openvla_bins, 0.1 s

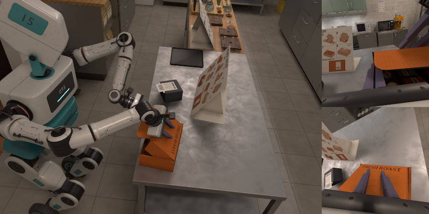R 44 112 1182, 40 37 84, -23 93 -30, 36. L 12 42 1306, 93 36 6, -19 62 -76, 2. Base. Camera 1023, 5 -74 -67

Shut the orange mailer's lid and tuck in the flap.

128 128 129 128 128 128 72 128 128 128 128 128 128 0 128 128 128
